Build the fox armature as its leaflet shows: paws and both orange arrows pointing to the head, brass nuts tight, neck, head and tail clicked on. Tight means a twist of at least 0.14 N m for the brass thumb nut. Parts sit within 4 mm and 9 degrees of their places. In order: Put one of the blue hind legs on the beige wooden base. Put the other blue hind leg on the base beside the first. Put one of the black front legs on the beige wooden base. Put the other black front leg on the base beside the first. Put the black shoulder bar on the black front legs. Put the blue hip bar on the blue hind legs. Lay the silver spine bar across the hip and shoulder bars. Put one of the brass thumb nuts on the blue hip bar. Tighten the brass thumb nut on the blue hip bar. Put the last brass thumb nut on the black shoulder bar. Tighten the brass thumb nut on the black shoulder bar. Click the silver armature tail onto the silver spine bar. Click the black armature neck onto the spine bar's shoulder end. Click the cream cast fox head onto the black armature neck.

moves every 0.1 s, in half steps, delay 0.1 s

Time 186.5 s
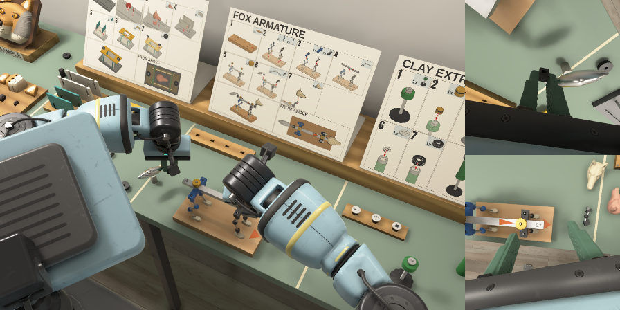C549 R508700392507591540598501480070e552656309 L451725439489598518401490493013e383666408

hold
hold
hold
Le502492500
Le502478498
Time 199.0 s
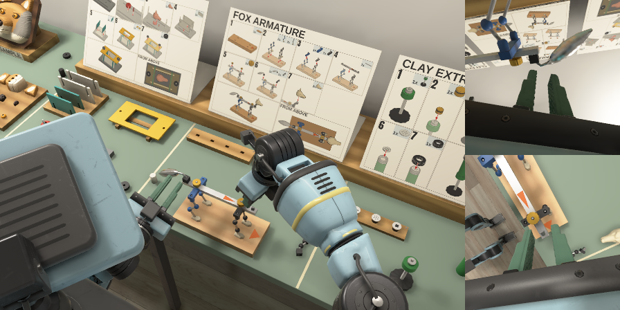C549 R509704396479596518575504565026e549662316 L463704411550496586422454543018e369746360

R570562471493554495500 L494470511514506563500e505450580
R570574471495552495500 L494470511516508563500e506446576
R567574473495552493500 L494470511516510563500e506442572
R559568475497546493500 L494470511516512563500e503438569
R548560480499538496500 L492470513516514561500e501434565
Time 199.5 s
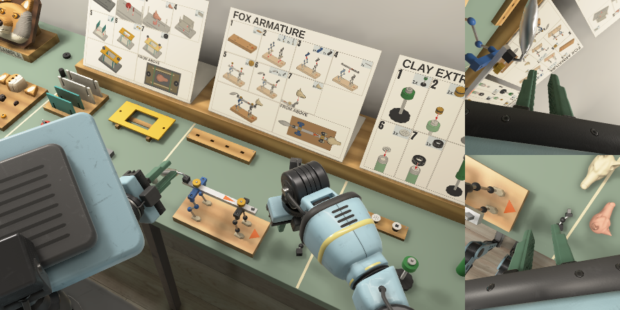C549 R529720387494598518598502518026e557667305 L461695415552514584467412535018e370732381

R531548487498524498500 L492472513516516561500e498430559
R511532498 L494472511516518561500e497428554
R502516500500502500500 L494470511517522559500
L492470511517524559500
L492470511517524558500
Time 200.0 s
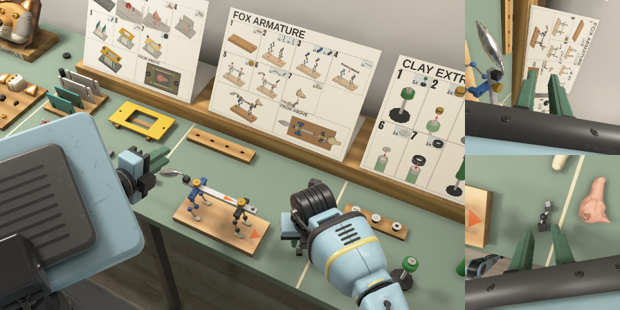C549 R536732384500598517600501499026e558671302 L459687419552532580527406520018e369712397

L492472511515526557500
L492472511515530557500
L492470511515532557500
L492470511515532555500
L492470513516534553500
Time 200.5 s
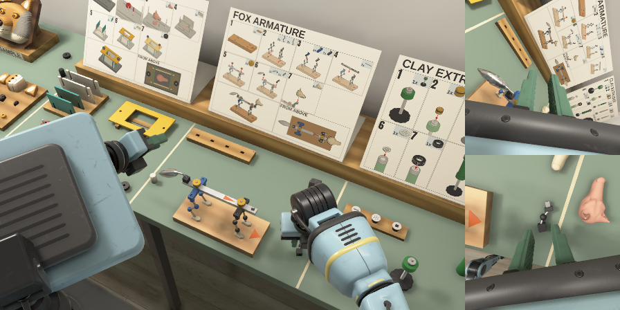C549 R536731385500598518600501499026e558671301 L456678422549549572575434494018e367692405

L490470511514538553500
L490470511514538551500
L490470511512540549500
L492472511511540546500
L492476509510534538500
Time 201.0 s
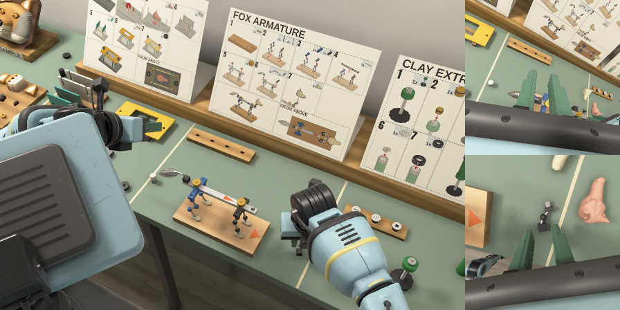C549 R536731385500598518600501499026e558671301 L453670425545564563588479458018e365676408

L495482505508526528500
L497488504505516517500
L498494502503508509500
hold
hold
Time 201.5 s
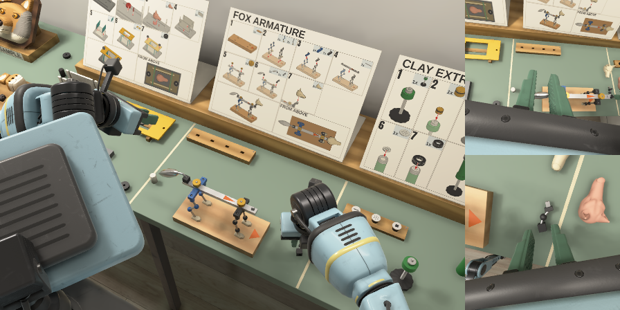C549 R536731385500598518600501499026e558671301 L452665426542571557579502439018e365669408

L500500502500500500500
hold
hold
R498514502500498500500
R497528504
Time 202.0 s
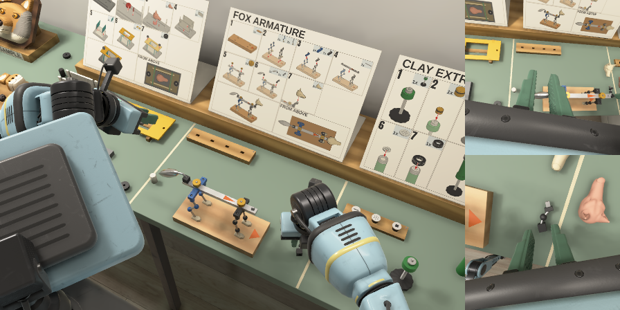C549 R536732385500598518600501499026e558671301 L451665427542571557579502439018e365669408

R497534504500498500500
R500532502
R500522502
R500514502
hold
